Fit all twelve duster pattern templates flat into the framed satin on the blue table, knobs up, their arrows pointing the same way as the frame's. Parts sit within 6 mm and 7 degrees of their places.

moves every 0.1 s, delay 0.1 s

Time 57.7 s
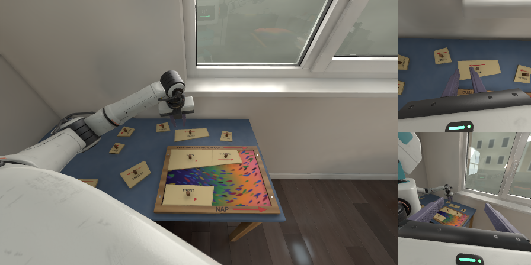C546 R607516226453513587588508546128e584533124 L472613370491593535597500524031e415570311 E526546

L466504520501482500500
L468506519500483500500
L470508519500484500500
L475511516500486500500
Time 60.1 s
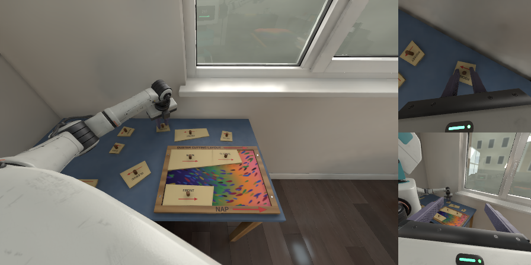C546 R607516226453513587588508546128e584533124 L449629384478593528579500561031e414572309 E526546

hold
hold
hold
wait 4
L500491500
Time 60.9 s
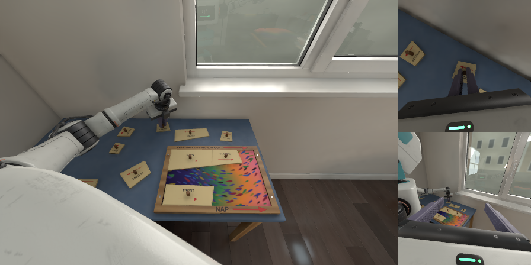C546 R607516226453513587588508546128e584533124 L449629384478593528579500561011e414572309 E526546

L500481500
L503474498500502500500
L506474495500506500500
L509479493500510500500
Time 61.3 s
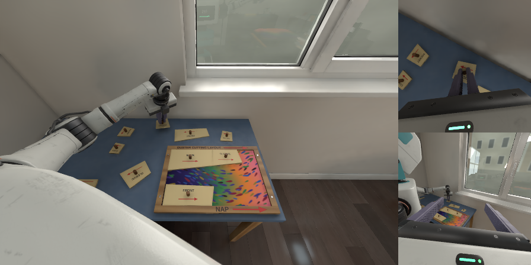C546 R607516226453513587588508546128e584533124 L451619383479593530582500558011e413569310 E526546

L511485492499514500500
L515490489499517500500
L517494488500518500500
L518498487500519500500
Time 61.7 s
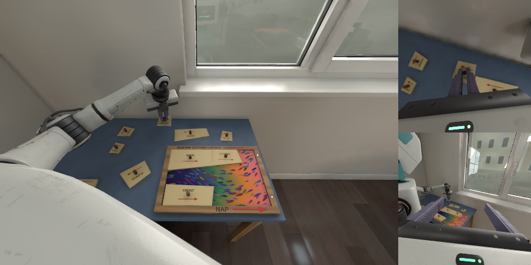C546 R607516226453513587588508546128e584533124 L457614379487593534593500536011e409567309 E526546

L519499487500519500500
L519499487500519500500
L519499487499519500500
L519499487499518500500
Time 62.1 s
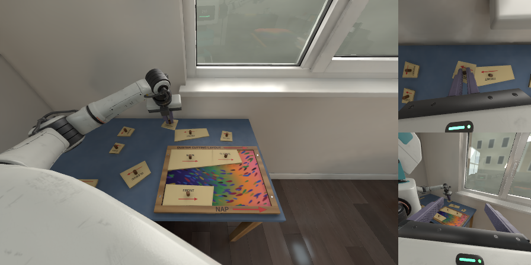C546 R607516226453513587588508546128e584533124 L465613373497593536600500508011e407567308 E526546

L519499487500518500500
L519499487500519499500
L519499488500519499500
L520499488500519500500
